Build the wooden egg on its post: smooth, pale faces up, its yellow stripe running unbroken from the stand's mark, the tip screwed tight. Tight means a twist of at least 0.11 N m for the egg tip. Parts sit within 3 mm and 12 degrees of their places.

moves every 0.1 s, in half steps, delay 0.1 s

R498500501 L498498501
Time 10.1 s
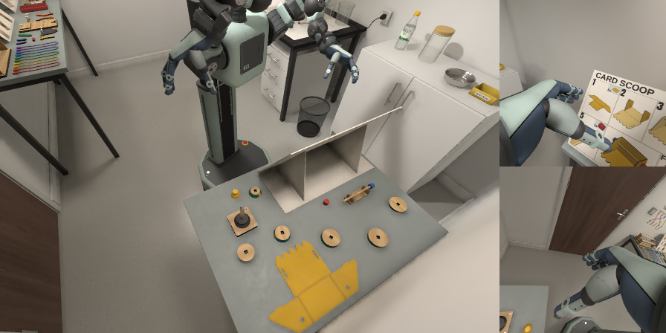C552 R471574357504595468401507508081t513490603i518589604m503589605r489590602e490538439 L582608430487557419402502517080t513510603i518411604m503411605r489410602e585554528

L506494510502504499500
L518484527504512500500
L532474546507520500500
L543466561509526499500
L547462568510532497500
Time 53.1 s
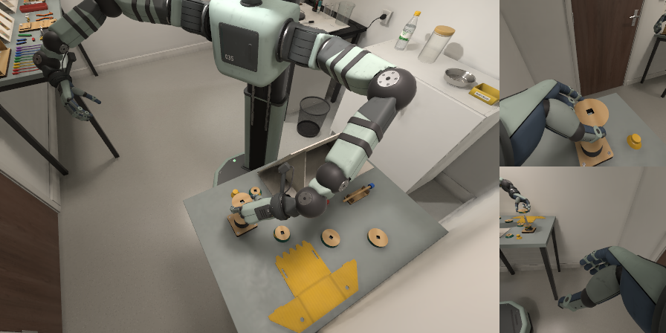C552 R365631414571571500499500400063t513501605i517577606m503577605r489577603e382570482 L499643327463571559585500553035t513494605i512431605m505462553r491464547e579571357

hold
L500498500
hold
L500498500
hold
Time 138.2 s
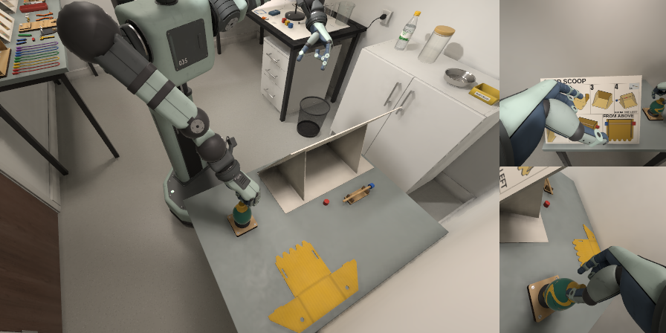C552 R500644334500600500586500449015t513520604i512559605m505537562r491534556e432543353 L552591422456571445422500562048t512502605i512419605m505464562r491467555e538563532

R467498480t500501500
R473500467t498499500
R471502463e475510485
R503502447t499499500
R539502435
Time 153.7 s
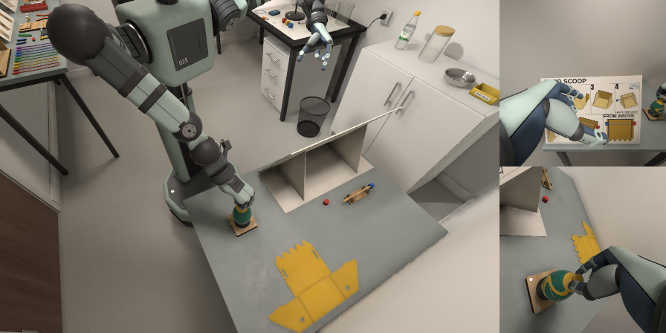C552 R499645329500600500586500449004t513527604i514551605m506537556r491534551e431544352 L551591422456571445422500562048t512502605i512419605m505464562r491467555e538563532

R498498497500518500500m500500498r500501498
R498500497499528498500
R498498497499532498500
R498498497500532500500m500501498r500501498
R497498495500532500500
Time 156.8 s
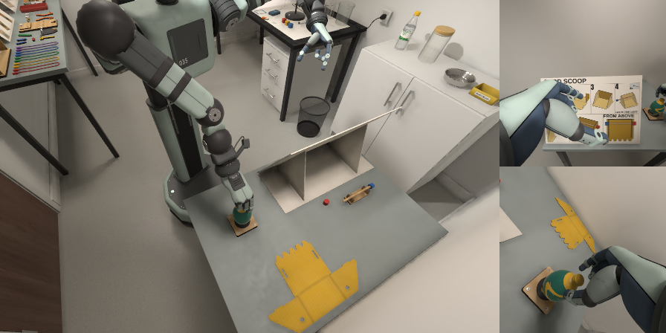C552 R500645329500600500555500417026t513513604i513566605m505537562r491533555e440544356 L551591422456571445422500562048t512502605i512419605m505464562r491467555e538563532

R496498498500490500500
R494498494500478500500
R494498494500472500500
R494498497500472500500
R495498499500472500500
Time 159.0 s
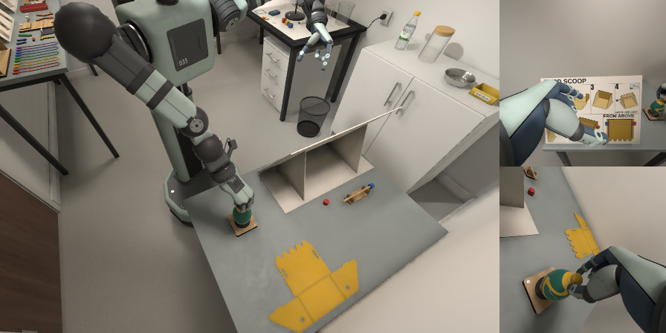C552 R499645328500600500577500437009t513525604i513555605m505537563r491534556e433544353 L551591422456571445422500562048t512502605i512419605m505464562r491467555e538563532

Rt500504500
Rt501509497i501488497m500500499r500500499
Rt502521492i503476491m500500497r500500497
Rt504530485i506469484
Ri506471485m500500497
Rt503530485i506471485m500500497r500500498
R497498499499510498500t503528486i506472486r500500498
R497498499499522498500t501521491i504479491m500500497r500500498
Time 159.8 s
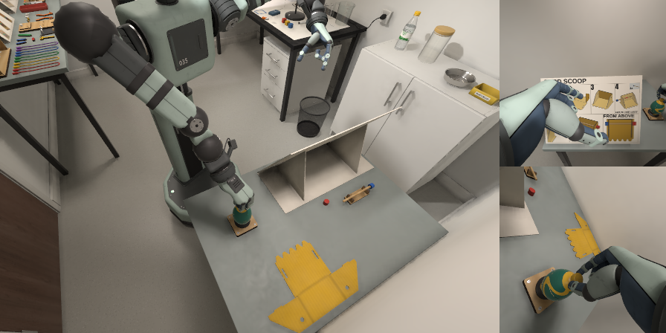C552 R499645328500600500577500436005t514527604i513552605m505537558r491534552e434544353 L551591422456571445422500562048t512502605i512419605m505464562r491467555e538563532

R497498499499530498500t500513496i502487496r500500498
R499498498500532500500m500500498r500500498
R496498498500532500500t502514496m500500498r500501498
R496498498500532500500t504518494i503484494m500500498r500501498
R496498498500530500500t505522492i503481493m500500498r500501498
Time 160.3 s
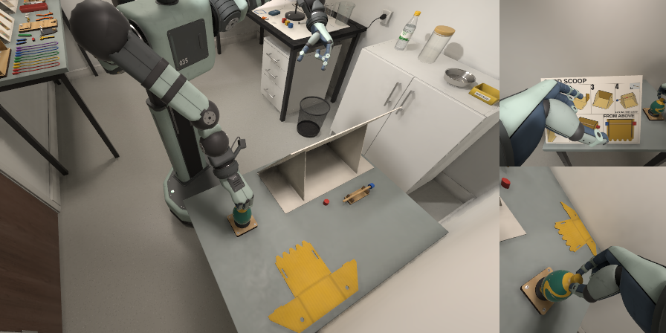C552 R499645328501600500557500418006t510525604i513552605m505537555r491534549e440544356 L552591422456571445422500562048t512502605i512419605m505464562r491467555e538563532

R495498499500530500500t506525490i503479491m500501498
R495498499499522498500t508528488i504476489r500501499
Rt509531485i504474486r500501499
Rt510532484i503473485
Rt511532484i504473485
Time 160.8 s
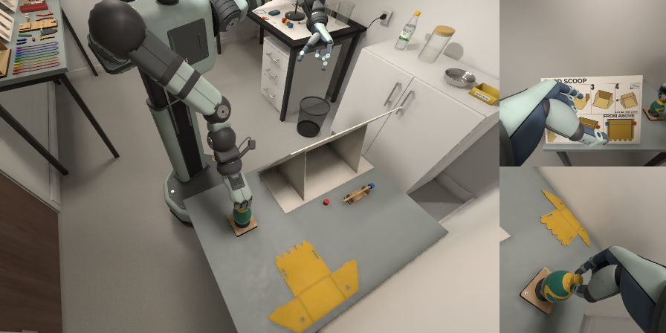C552 R500645328501600500542499409005t508526604i515550605m505538553r491536547e444545358 L552591422456571445422500562048t512502605i512419605m505464562r491467555e538563532

hold
R495498499501510502500
R495498499500524504500
R496498500499532503500t512531484
R495498499498534501500
R495498499500534500500
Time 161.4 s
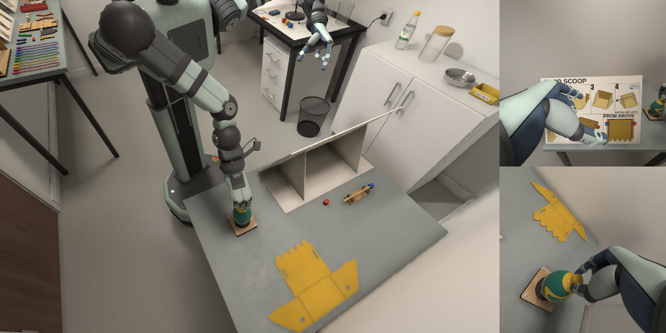C552 R500645328500600500526500404005t508526604i515551605m505538553r491536547e449546361 L552591422456571445422500562048t512502605i512419605m505464562r491467555e538563532

R495498499500534500500
R496498500500524500500t514531484
R494498501
hold
hold
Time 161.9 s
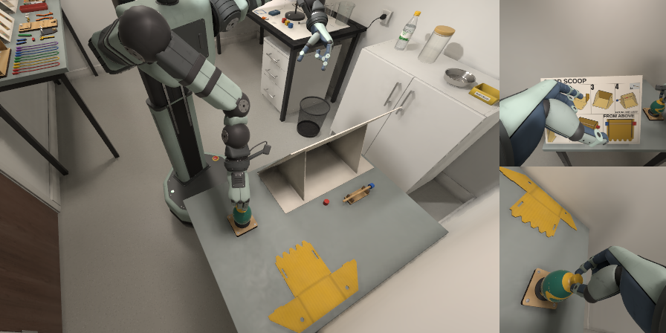C552 R499645328500600500507500400006t509526604i515551605m505538553r491536547e453548363 L551591422456571445422500562048t512502605i512419605m505464562r491467555e538563532

R496498500500510500500
R496498500500518500500
R498498501500514500500t515532484i504474486
hold
hold
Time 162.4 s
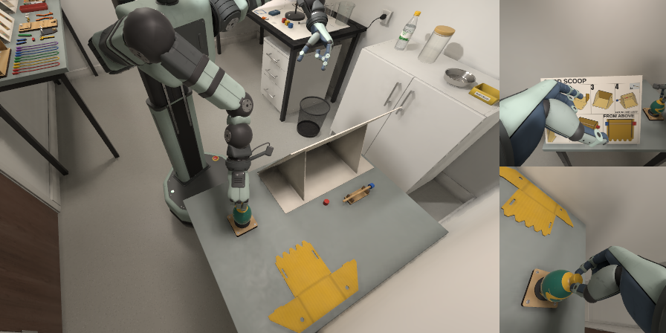C552 R499645328500600500499500400006t509526604i514551605m505538553r491536547e454549364 L552591422456571445422500562048t512502605i512419605m505464562r491467555e538563532

Rt512524491i503479491
R491498501501502502500t494504499i501493498
Rt489478509i500505502
Rt490478508
Rt491479507i500505501
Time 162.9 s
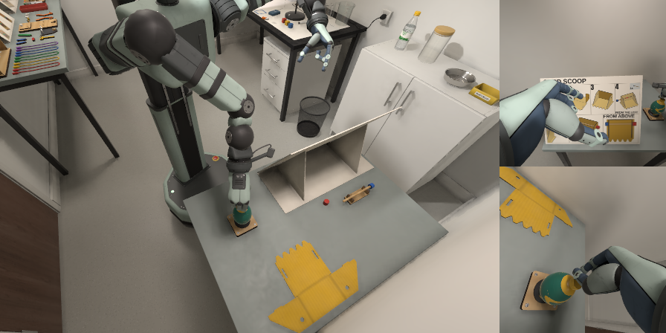C552 R500645327500600500498500400000t522544598i514549605m505538553r491536547e454549364 L551592421456571445422500563048t512502605i512419605m505464562r491467555e537563533

Rt489480506
Rt489475506i500504500
Rt486467505i500508500m500499502r500499502
Rt485462505m500500504r500498505
Rt484458504i499505500m500500505r500498506
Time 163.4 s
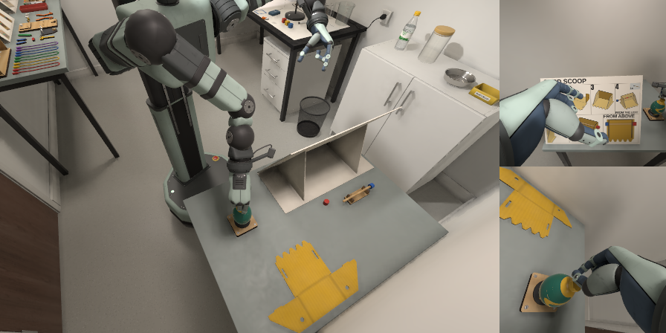C552 R500645326500600499498499400000t520540598i514557605m505538554r491535548e454549364 L552592421456571445422500562048t512502605i512419605m505464562r491467555e537563533

Rt483456504m500500505r500499505
Rt485454503i499501500m500500505r500500504
Rt484455502m500499503
Rt479456500m500499503
Rt481470496m500500501
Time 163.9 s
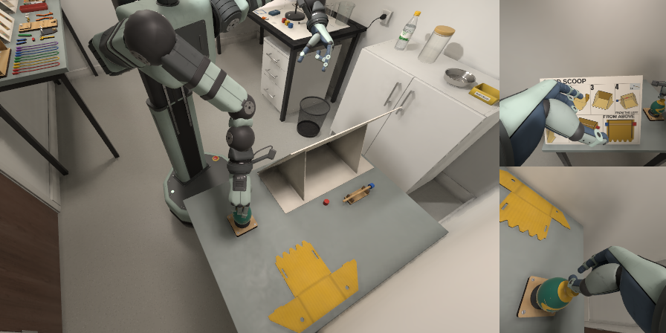C552 R499645327499600500498500400029t511507605i513560605m505537561r491534555e454549364 L551591421456571445422500562048t512502605i512419605m505464562r491467555e537564533

Rt502510501m500500501
Rt510520503m500500501
Rt511522503
Rt506514500
R497498502
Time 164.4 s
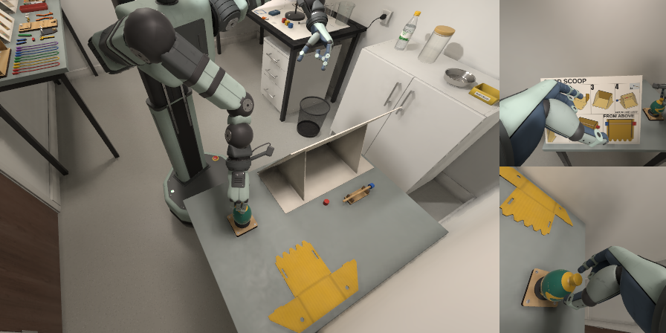C552 R499645328499600500498500400023t511513605i513560605m505536562r491534555e455549364 L552592421456571445422500562048t512502605i512419605m505464562r491467555e538563532

R498496501
hold
hold
hold
R495480499499500498500t500495500i500505500
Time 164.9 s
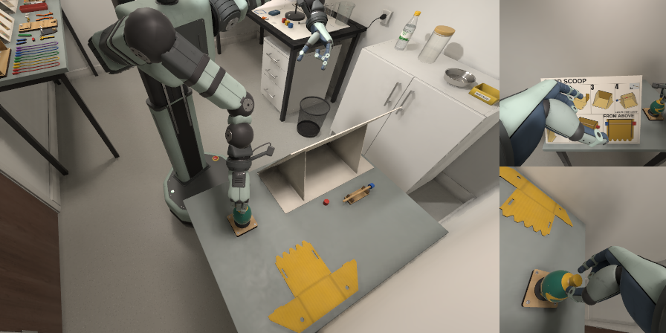C552 R499645328499600500498500400018t512518604i513560605m505536562r491534555e455549364 L551591422456571445422500562048t512502605i512419605m505464562r491467555e538563532

R491458501500500496500t500492500i500508500
R483446498495500484500t500489500i500511500
R473450497492500475500t500489500i500511500
R463458496491500468500t500488500i500511500e429466470
R455464494492500467500t500490500i500509500
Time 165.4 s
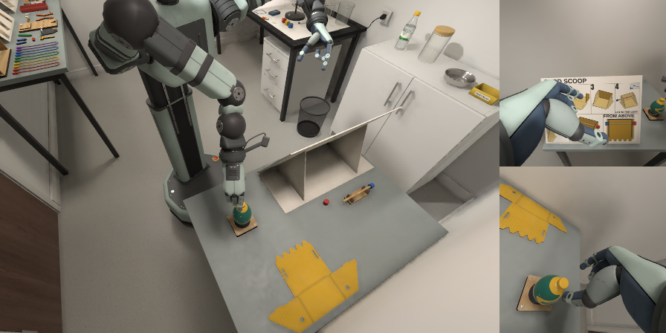C552 R496635327512599496498496400036t512506604i513573605m505536562r491534555e443540361 L551591422456571445422500563048t512502605i512419605m505464562r491467555e538563532

R452470493496500465500
R449476493498500464500
R445480493499500466500
R443482494501500467500
R443484494503500466500
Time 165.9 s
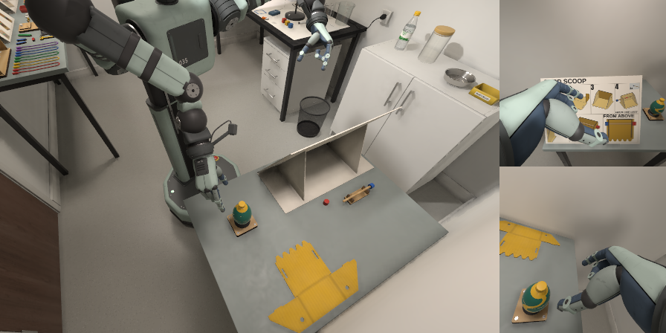C552 R484627325542590492496493400048t512498604i513580605m505536562r491534555e418537353 L551591422456571445422500562048t512502605i512419605m505464562r491467555e538563532

R444484491506500466500
R444484491507500468500
R450486494508500470500
R469492499505500481500
R489498502502498492500
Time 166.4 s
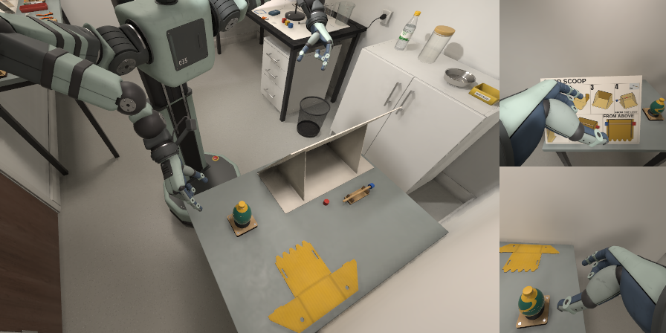C552 R472623323566575496495500400048t512498604i513580605m505536562r491534555e384549349 L551591422456571445422500563048t512502605i512419605m505464562r491467555e538563532

hold
hold
hold
hold
hold
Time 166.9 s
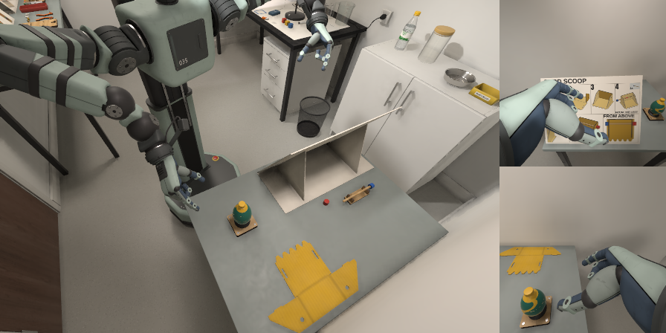C552 R472623323567574497496500400048t512498604i513580605m505536562r491534555e383550349 L551591422456571445422500562048t512502605i512419605m505464562r491467555e538563532

hold
hold
hold
hold
R498498501
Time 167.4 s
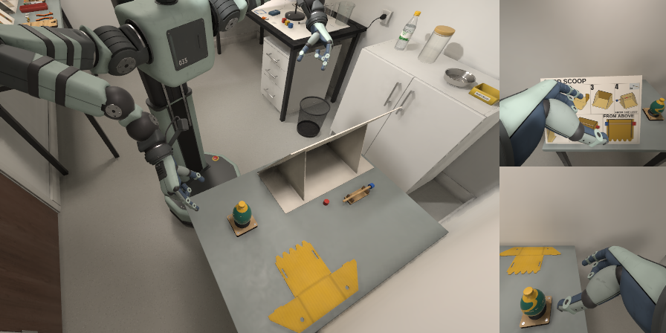C552 R472623323567574497496500400048t512498604i513580605m505536562r491534555e383550349 L551591422456571445422500562048t512502605i512419605m505464562r491467555e538563532

hold
hold
hold
hold
hold
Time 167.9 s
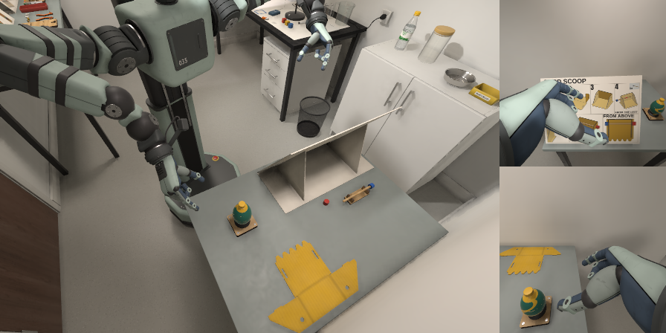C552 R472623323567574497496500400048t512498604i513580605m505536562r491534555e383550349 L551591422456571445422500562048t512502605i512419605m505464562r491467555e538563532

done
